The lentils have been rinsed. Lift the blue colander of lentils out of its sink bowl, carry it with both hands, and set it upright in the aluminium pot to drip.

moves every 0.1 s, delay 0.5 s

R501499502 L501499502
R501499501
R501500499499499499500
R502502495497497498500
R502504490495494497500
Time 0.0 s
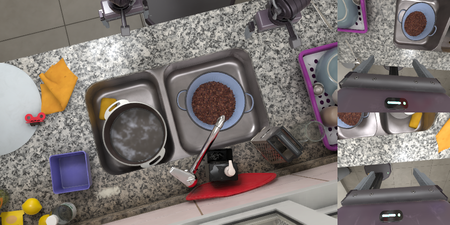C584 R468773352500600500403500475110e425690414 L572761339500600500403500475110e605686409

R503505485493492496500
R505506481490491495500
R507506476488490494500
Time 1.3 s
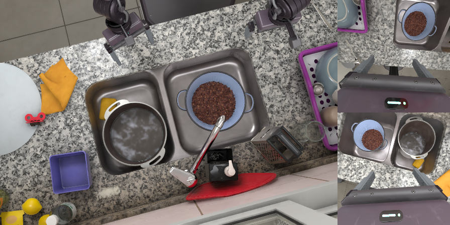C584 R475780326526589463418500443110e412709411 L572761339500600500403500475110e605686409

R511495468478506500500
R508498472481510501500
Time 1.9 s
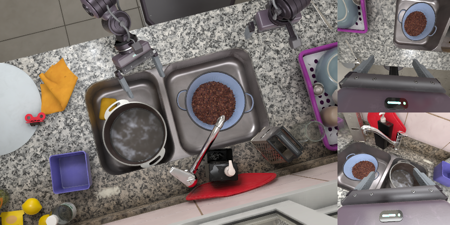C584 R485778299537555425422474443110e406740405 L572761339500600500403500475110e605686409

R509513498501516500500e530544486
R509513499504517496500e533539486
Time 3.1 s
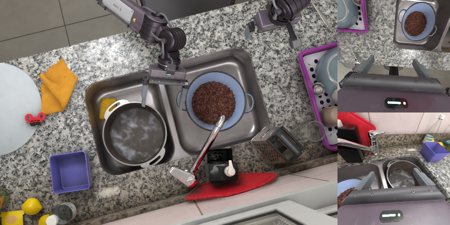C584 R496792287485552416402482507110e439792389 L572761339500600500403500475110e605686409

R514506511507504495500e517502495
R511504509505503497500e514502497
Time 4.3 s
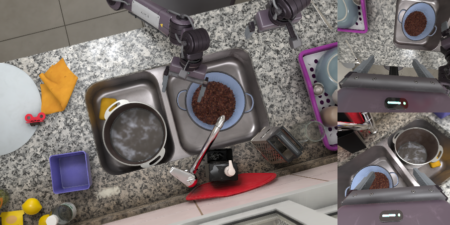C584 R511802297484578439404502528110e460800385 L572761339500600500403500475110e605686409

R500498502
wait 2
L500500502
R501503501e502504499 L500504502e499505498
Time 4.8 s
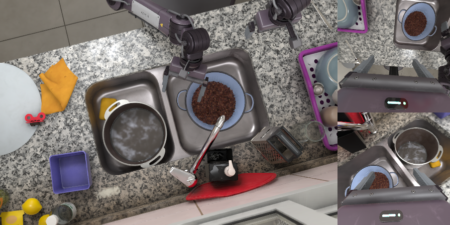C584 R511801298484578439404502528110e460800385 L572761339500600500403500475110e605686409

R501511501e502512499 L500511502e498513498
R500517501e502519499 L501517501e498520498
R500518501e502520499 L501518501e498521498
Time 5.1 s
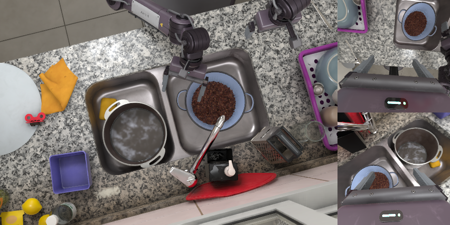C584 R511801298484578439404502528110e460800385 L572761339500600500403500475110e605686409

R501514501e502516499 L500514501e498517498
R501506501e502508499 L500507502e498509498
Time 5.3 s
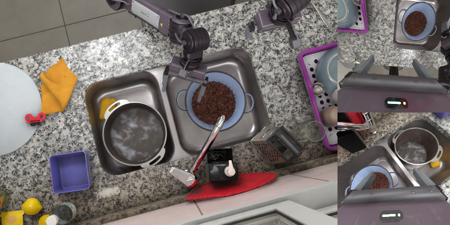C584 R511801298484578439404502528110e460800385 L572761339500600500403500475110e605686409

R500500502e502502499
Re501500500
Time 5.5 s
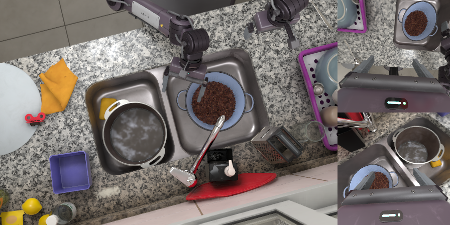C584 R511805298484578439404502528110e460802385 L572765340500600500403500475110e605688409

hold
hold
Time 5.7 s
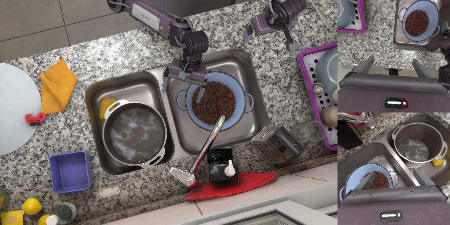C584 R511809298484578439404502528110e460807385 L572769339500600500403500475110e605693409

R500502501501500500460 L501500501500503500460
R500503501501500500460 L500500501499507500460
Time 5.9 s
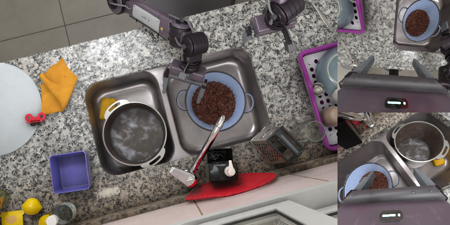C584 R511810298484578439404502528110e460809385 L572770339500600500403500475110e605695409

R500504501502500500460 L500500501499511500460
R500505502502500500500 L500501501499514500500
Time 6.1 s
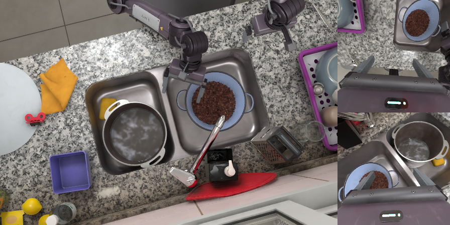C584 R511810298484578439404502528110e460809385 L572770340500600500403500475110e605695409

R500506502502500501500 L499504501498516501460
R500506501503500501500 L499505501498518501460
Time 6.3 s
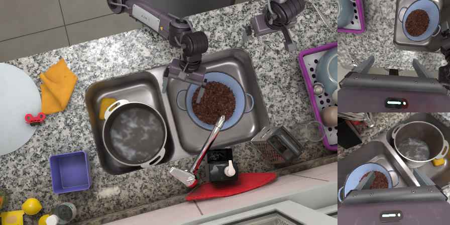C584 R511810298484578439404502528110e460809385 L572770339500600500403500476110e605695409

R500506501503500501460 L498507500499518500460
R500506502503500501460 L498508499499518500460e497500499
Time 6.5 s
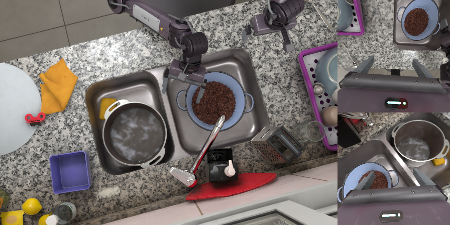C584 R511811298484578440404502528110e461809386 L572770339500600500402500482106e605695409

R500507502503500501460 L497510500498519500460
R500507502503500501460 L496510500498518500460
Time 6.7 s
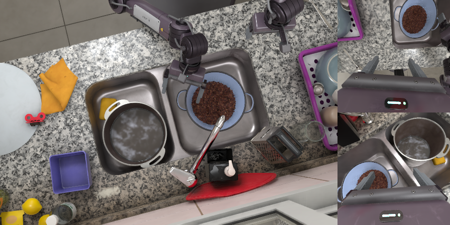C584 R511813298484580441404501528110e461810386 L572770339500600499400500494078e605694410

R500508503504500501471 L496512500498518500473
R499510503505500501500 L496513499499518501500
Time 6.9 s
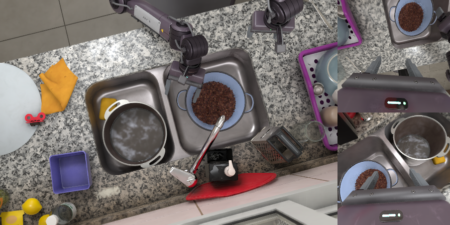C584 R511814298484581443404500528082e462810386 L571772339499600498400499508070e607694410

R499512502507500501500 L496514499499518501500
R499515502508500502500 L496515499498518500500
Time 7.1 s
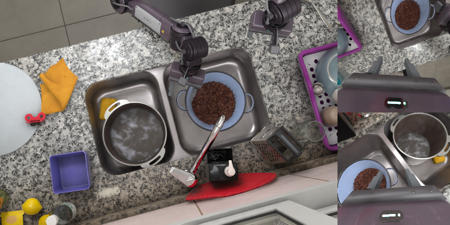C584 R511816298483582445404499528056e463810386 L571774339499600497402500522055e606694410

R499518503507500502500 L495515499498518500500e497503496
R498520503505500501500 L495515499498518500500
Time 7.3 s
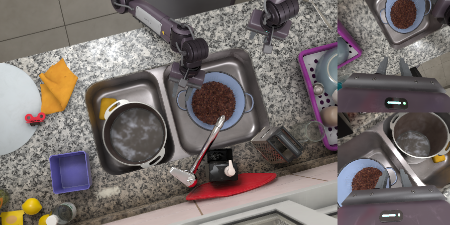C584 R511818298482583447404497528027e463810386 L570776338498600496406500535026e607694410

R498521503503500501500 L495515500498518500500
R498519502 L495515499499517501500
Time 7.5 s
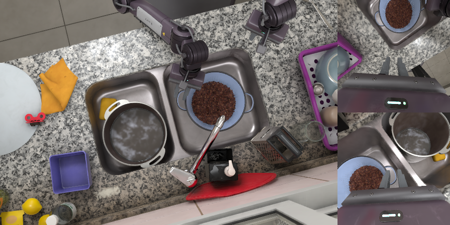C584 R510820299482585451404495527020e465811386 L569779338497600495412500548021e607695409

R498517502 L496513499499515501500
R499513501 L497511499499512500500
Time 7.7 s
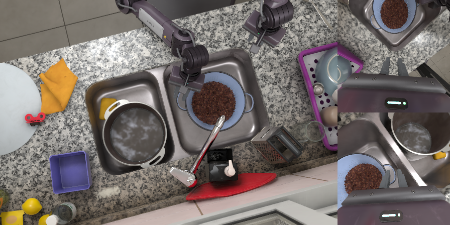C584 R510824299480588457404492527020e467811386 L568783337496600494420501560021e607696409

R499509501 L498507500499508500500e501507493
R499505501 L498505501499506500500e503508493
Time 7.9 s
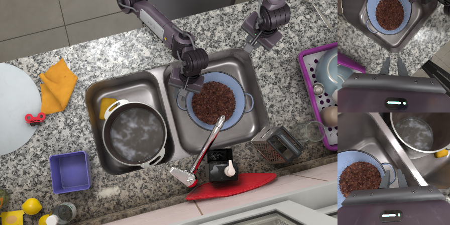C584 R510829299480589460404490527020e468812387 L567787337496600494429501571021e607696408

R500502502
hold
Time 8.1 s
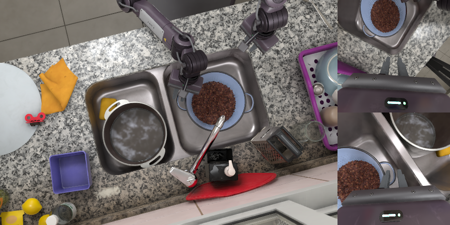C584 R509833300479589460404489527020e468813388 L565790336494600494439501579021e607698407

hold
R500498501500500500480
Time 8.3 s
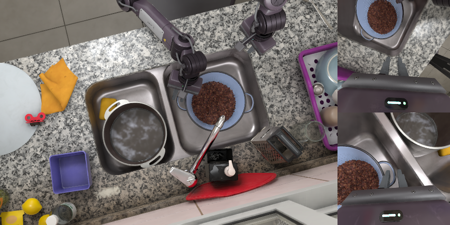C584 R509836299479589460404490527020e467813390 L565792336494600494446502584021e606698406

hold
hold
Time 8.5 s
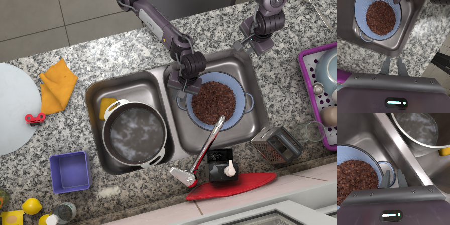C584 R509837300479589460404489527020e467813390 L564794336494600494449502586021e607700405

hold
hold
hold
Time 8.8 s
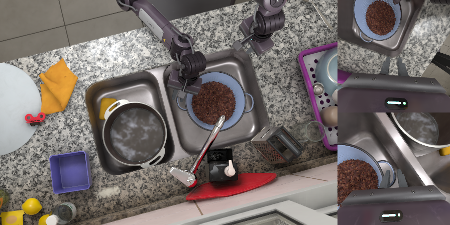C584 R509837300479589460404490527020e467814390 L564793336494600493449502586021e607700405

hold
hold
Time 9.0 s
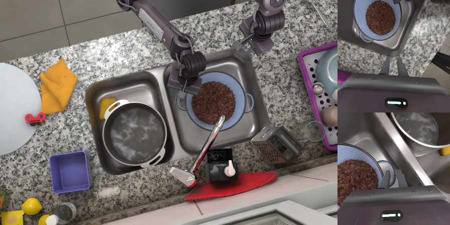C584 R509837300479589460404490527020e467814390 L564793336494600493449502586021e607700405

hold
hold
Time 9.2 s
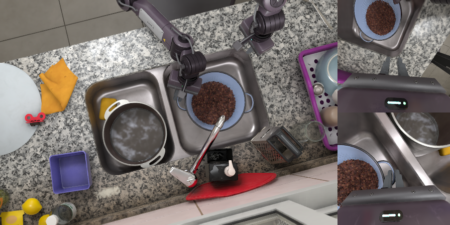C584 R509837300479589460404489527008e467814390 L564793336494600493449502586021e607700405

L501499502
hold
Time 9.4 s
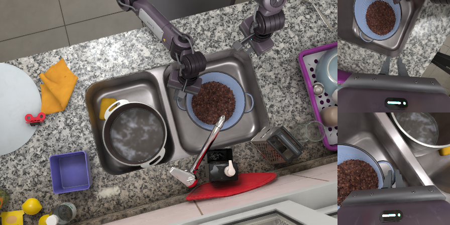C584 R509837300479589460404490527008e467814390 L564793336494600493449502586021e607700405

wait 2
R500499499500498500500 L499502501499504500500
R499499497499496500500 L497506500499508500500
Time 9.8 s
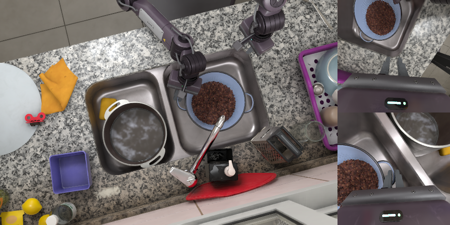C584 R509837300479589460404490527008e467814390 L564793336494600493449502586021e607700405

R498499495499494500500 L496510500499511500500
R498499493500491501500 L496513499499513500500
R498499491500489502500 L496515499499516500500e500511490
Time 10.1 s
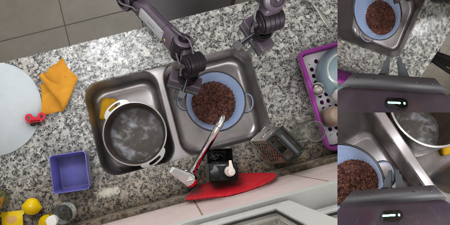C584 R509837300479589460404490527008e467814390 L564793336494600493449502586021e608700405

R498499489500488502500 L495516499498518500500e501513489
R498499489500487501500 L495517499498519500500e498510491
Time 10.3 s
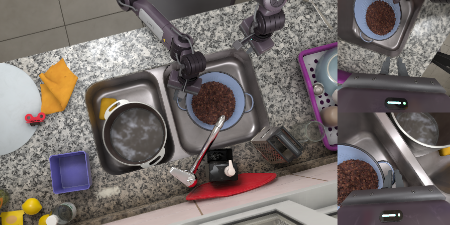C584 R509837299480589460404490526008e467814390 L564794336493600493451503587021e608700405

R499499489500486501500 L495516500498519500500e498511491
R500499488500485502500 L496515500499518500500e501514490
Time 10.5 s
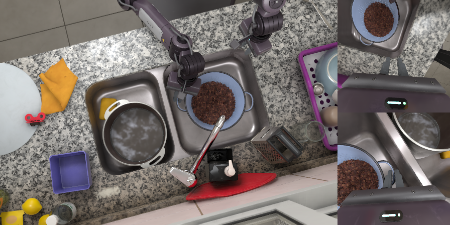C584 R508837298481589459403490522008e468814391 L563796335493599493458504591021e607701404

R500499488500486502500 L496514499499518501500
R502499489499486501500 L496513499498519501500e500512492
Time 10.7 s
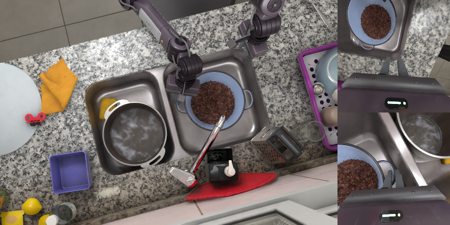C584 R508837296483589458402489514008e469814391 L562799335492599493469504595021e607703402

R503499489499486501500 L496513500498519500500e500512492
R503499489500486502500 L497511501498518500500e499510493
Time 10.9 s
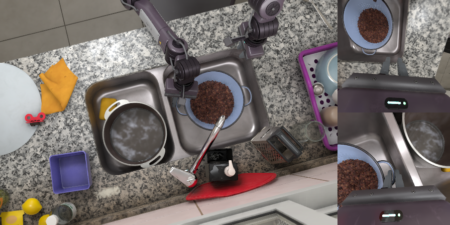C584 R508837293487589457401488505008e470815392 L561803334491599493484505599021e607705400

R504499489500486502500 L497510500498518500500e500511493
R505499490499486501500 L498509500499518500500e499510494
